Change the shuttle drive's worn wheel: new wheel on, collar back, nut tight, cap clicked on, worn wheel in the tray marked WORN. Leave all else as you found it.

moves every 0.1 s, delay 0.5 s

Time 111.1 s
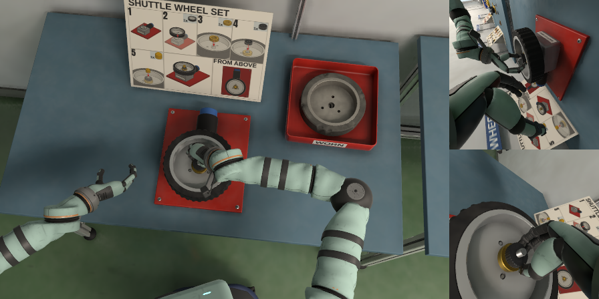C571 R482799348499600500432499573023t498524602i520561605m505559604e570748310 L429783337494557582400500493063t513499604i517422605m504423605e354745252

R500498497
R500497496500494500500
R500498498500482500500
R501499500500473499500
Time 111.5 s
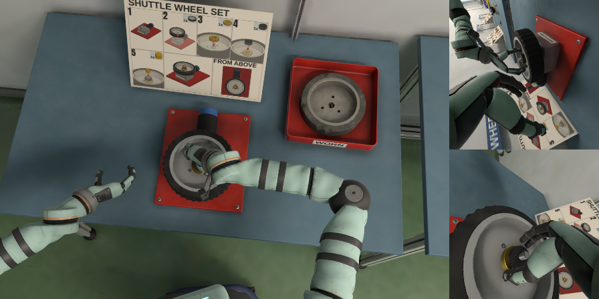C571 R481798347500600500432500573054t515506604i520572605m505571605e569748310 L428783336494557582400501493063t513499604i517422605m504423605e354745252

R502499500500468500500
R502499500500468500500
R501499499501470500500
R500498498501478500500t500506500i500494500m500495500
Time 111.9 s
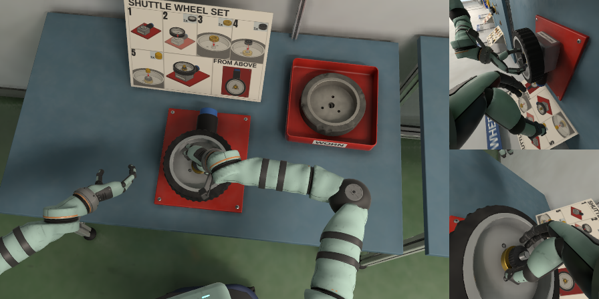C571 R481798347500600500429500570050t513508604i520571605m505571605e569748310 L428783337494557582400500493063t513499604i517422605m504423605e354745252

R501499499500490500500t500511500i500489500m500489500
Rt500512500i500488500m500488500
Rt500510500m500490500
Rt500504499i499500499m500501499
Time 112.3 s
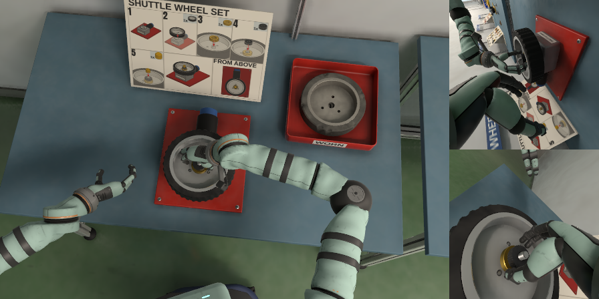C571 R481798347500600499405501532050t513508604i520571605m505571605e569750310 L428783337494557582400500493063t513499604i517422605m504423605e354745252

Rt501514497i499497499m500497498
Rt502524493i499492498m500492496
R500499499500504500500t502525493i499491498m500491497
R499498499500511500500t502527492i499487497m499487496
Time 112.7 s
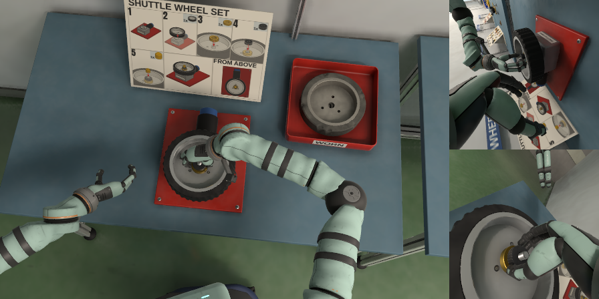C571 R481798347500600500401500512035t513514605i520561605m505562605e568752310 L428783337494557582400500493063t513499604i517422605m504423605e354745252

R499498499500516500500
R499498499500519501500
R500498500501515501500t506528491i498490497
Rt509528491
R500498501500502500500
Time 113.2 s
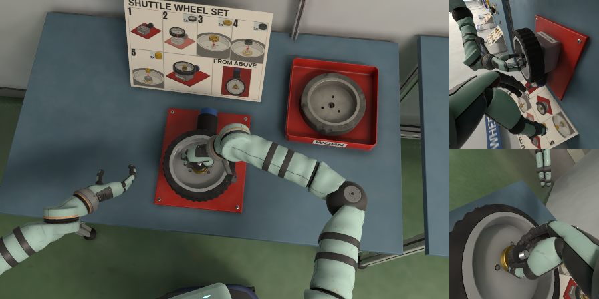C571 R482798347500600500401500515030t513517604i520559605m506561604e568752310 L429783337494557582400500493063t513499604i517422605m504423605e354745252

hold
R500498500t511528491m500486495
R500498500501505500500
R500498500500511500500
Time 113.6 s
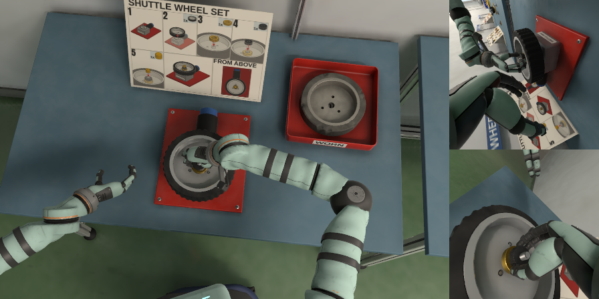C571 R481798347500600500407500537029t507517604i521557605m505561605e570749310 L428783336494557582400500493063t513499604i517422605m504423605e354745252

R500498500500511500500t512528491i497490497
hold
Rt515528491
hold
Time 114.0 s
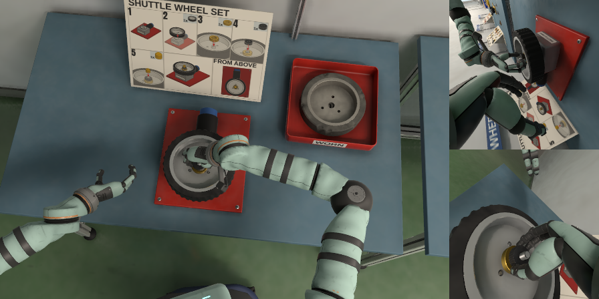C571 R481798347500600500408500538029t508517604i521557605m505561605e570749310 L428783337494557582400500493063t513499604i517422605m504423605e354745252

Rt516528490i497490497m498486495
Rt509515497i498495499m499493498
Rt499500500i500499500m501500500
Rt500499500i500501500m501501500
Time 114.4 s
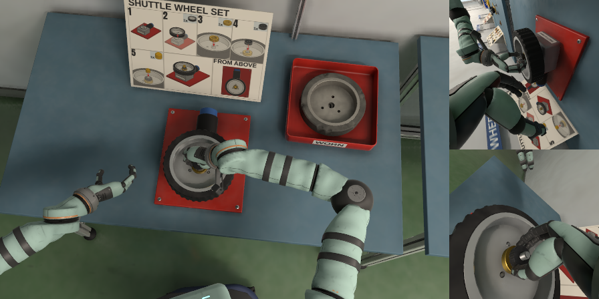C571 R481798347500600500412500548029t506517604i521557605m506561605e570748310 L428783337494557582400500493063t513499604i517422605m504423605e354745252

R501498501t500499500i500502500m500502500
Rt501499500i500503500m500502500
Rt501498500i500503500m500503500
Rt503494500i499508500m500506500
Rt505496500i499506500m500504500
Rt505498500m499502500
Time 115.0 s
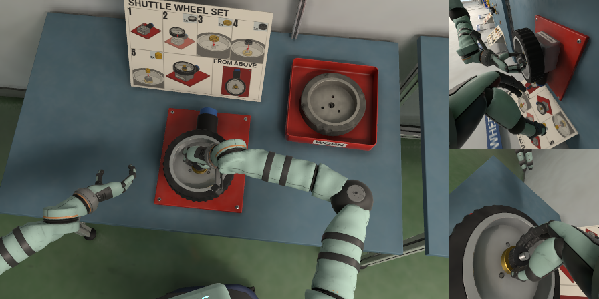C571 R481798347500600500412500548033t505515604i521558605m506562605e570748310 L428783337494557582400500493063t513499604i517422605m504423605e354745252

Rt504501500i499502500
R501492499
R501480499
R509474500500501500500t501498500i500503500m500502500
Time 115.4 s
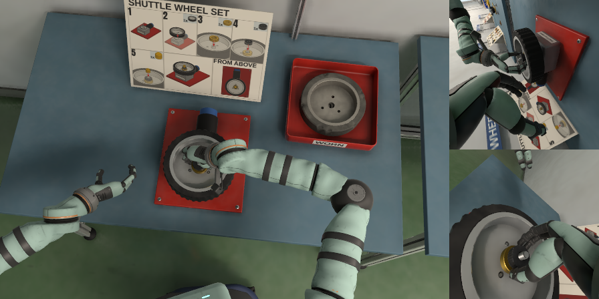C571 R481798347500600500413500549042t507511604i521564605m506567605e570748310 L428783337494557582400500493063t513499604i517422605m504423605e354745252

R522477503500502500500
R536484507500502500500
R547493509500503500500
R553498511500504500500
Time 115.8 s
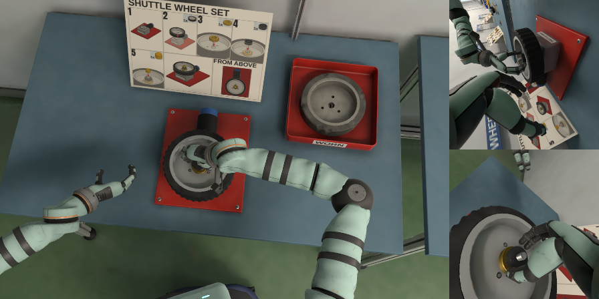C571 R481796347500600500413500549044t512511604i520567605m505568605e570747310 L428783337494557582400500493063t513499604i517422605m504423605e354745252

R554500512500503500500
R553500511500503500500
R552501511500504499500
R546511509499503499500
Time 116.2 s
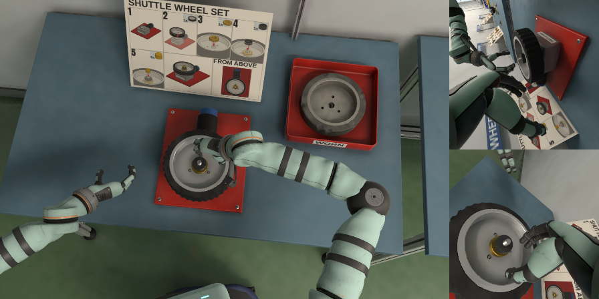C571 R493788350500600500414500551048t513509604i520569605m505569605e577742307 L428783337495557582400501493063t513499604i517422605m504423605e354745252

R536527507499502500500
R523540505500502500500
R510547502
R502544499
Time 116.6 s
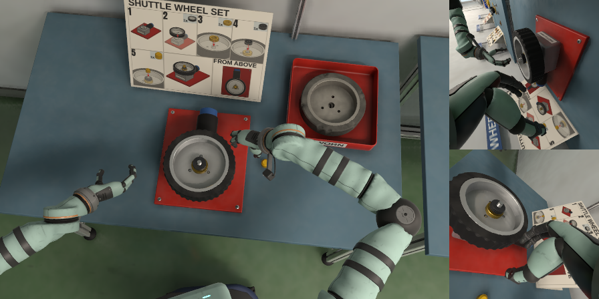C571 R517788355499600500417499556048t513509604i520570605m505569605e592741298 L428783337495557582400500493063t513499604i517422605m504423605e354745252

R499534498
R499521498
R500508499
hold
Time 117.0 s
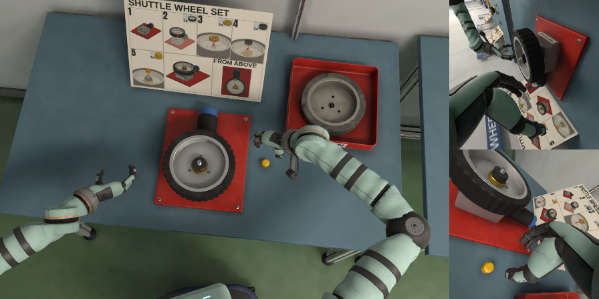C571 R530802358500600499419500559048t513509604i520570605m505569605e598747292 L429783337494557582400500493063t513499604i517422605m504423605e354745252

hold
hold
hold
hold
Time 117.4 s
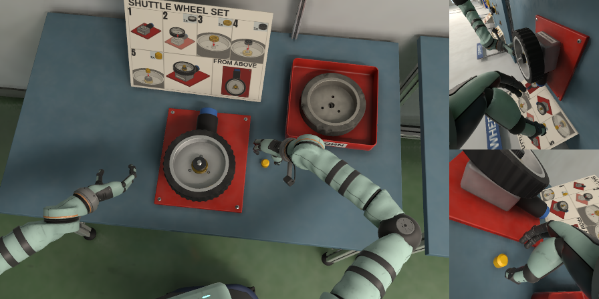C571 R530816358500600500419500559048t513509604i520570605m505569605e597755292 L428783337494557582400500493063t513499604i517422605m504423605e354745252

R500498499
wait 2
R499508497t500504500i500497500m500497500
R499517496i500498500m500499500
R500517497t500510499i500495500m500496499
R500515498t500501500i500499500m500499500
R499513498t500507500i500496500m500496500
R500511499t500500501i500498501m500499501
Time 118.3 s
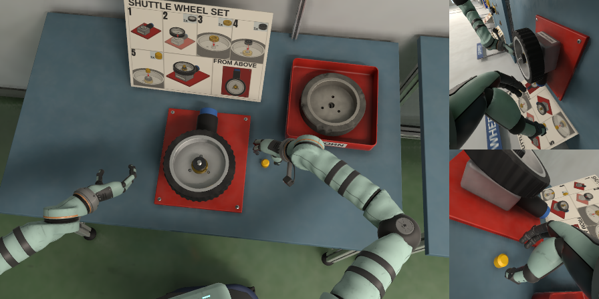C571 R530816358500600500419500559048t513509604i520570605m505569605e596755292 L428783337494557582400500493063t513499604i517422605m504423605e354745252

R501507499t500506500i500493500m500494500
R500502499t500509500i500489500m500489500
Rt500511500i500487500m500488500
Rt500507500i500492500
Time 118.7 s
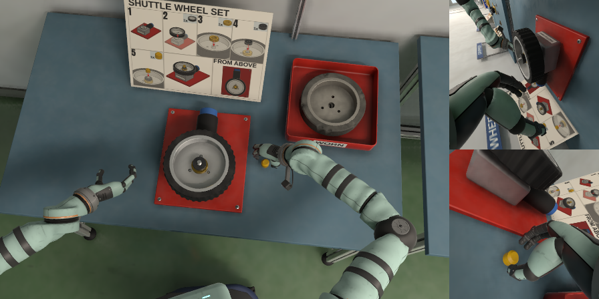C571 R530824357500600500419500559038t513515604i520566605m505566604e595760292 L428783337494557582400500493063t513499604i517422605m504423605e354745252

Rt500504499i499498499m500499499
Rt501512496i499496498m500497498
R500497499t502518493i499493497m500495497
R500490499i499492497m500494497
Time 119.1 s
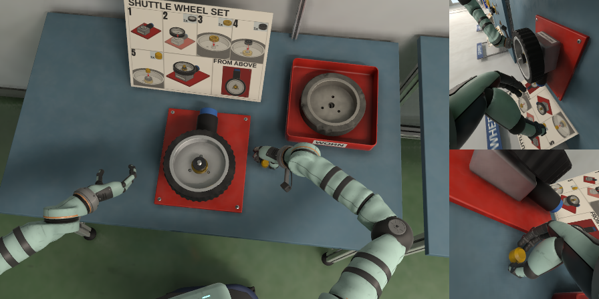C571 R530828357500600500419500559027t513520604i520559605m505560605e595762292 L428783337494557582400500493063t513499604i517422605m504423605e354745252

R500480499t502517495i498489497m500491497
R501468499e504480502
R501457499
R500451499t502517494
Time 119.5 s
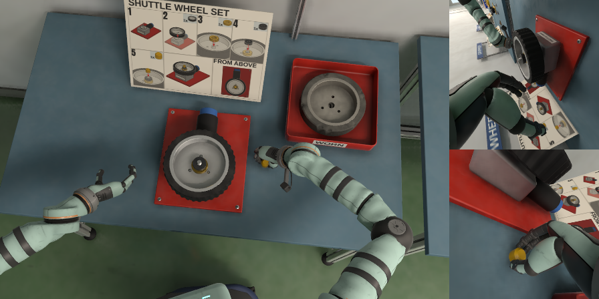C571 R530828357500600500419500559019t513524604i520555605m505555605e595762292 L428783337494557582400500493063t513499604i517422605m504423605e354745252

R499449499
R496448498
R490452497
R475464494
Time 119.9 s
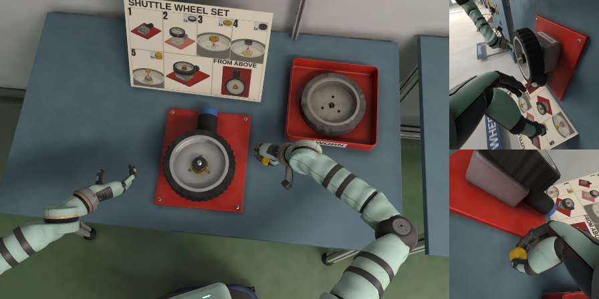C571 R530820357500600500419500559017t513525604i520555605m506555605e596757292 L429783337494557582400500493063t513499604i517422605m504423605e354745252

R460477491
R453487490
R450494489
R450497488
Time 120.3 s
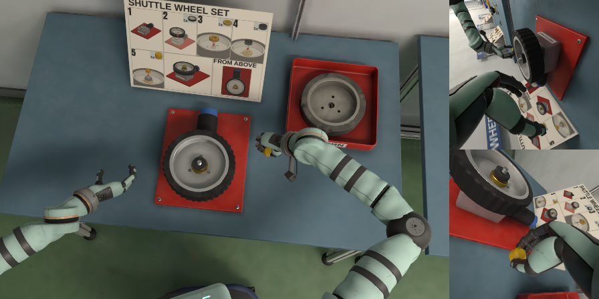C571 R529798357500600500419500559017t513525604i520555605m506555605e598745292 L428783337494557582400500493063t513499604i517422605m504423605e354745252

R450497488
R451496489
R455498489
R468503492e475501511
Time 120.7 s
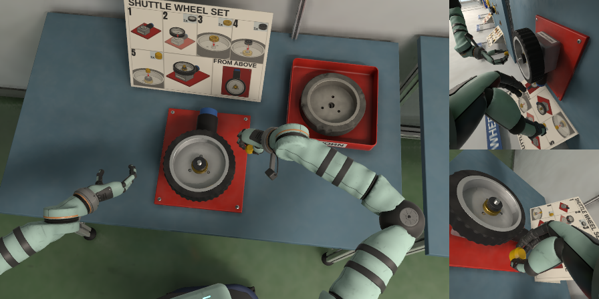C571 R514787354500600500419500559017t513525604i520555605m506555605e592740298 L428783337494557582400500493063t513499604i517422605m504423605e354745252

R483506495
R494504497
hold
hold
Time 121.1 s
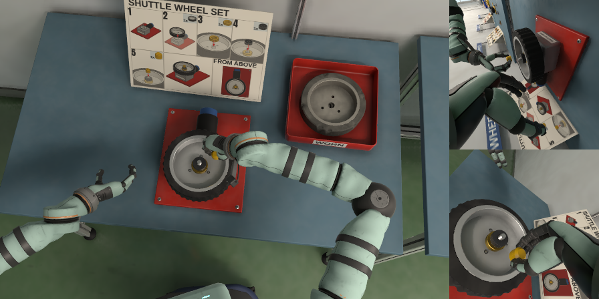C571 R491786350501600499419501559017t513525604i520555605m506555605e577740307 L428783337494557582400500493063t513499604i517422605m504423605e354745252

hold
hold
hold
R501499499
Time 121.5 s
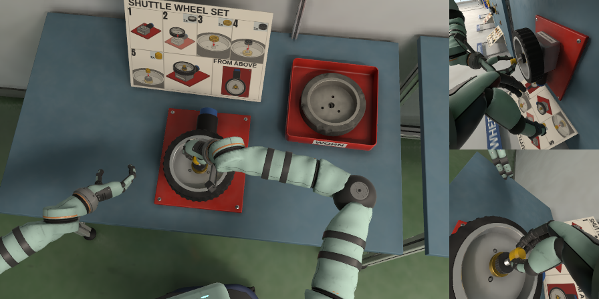C571 R481788348501600500419501559017t513525604i520555605m506555605e570741310 L428783337494557582400500493063t513499604i517422605m504423605e354745252

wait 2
R503503498t502520492i499489496m499491496
R505508498t502523491i498487496m499490496
R504510499m499489496
R502509499t502523491
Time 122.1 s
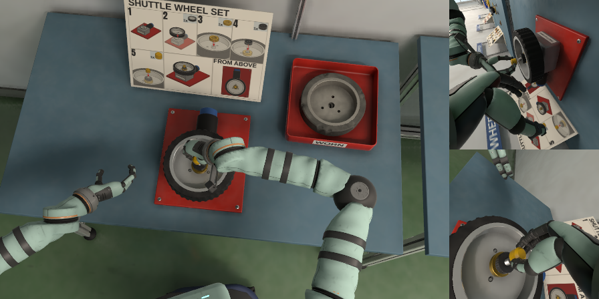C571 R481788348500600500419501559017t513525604i520555605m506555605e570741310 L428783337494557582400500493063t513499604i517422605m504423605e354745252

R501508499
R501507499
R501505499
hold
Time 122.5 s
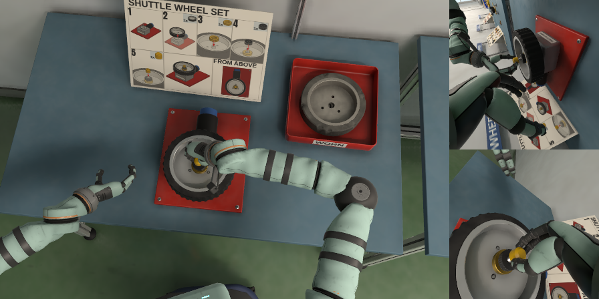C571 R482791347500600500419500559016t513526604i520554605m505554605e571742310 L428783337494557582400500493063t513499604i517422605m504423605e354745252

R501499499
R501495499
R501495499
hold
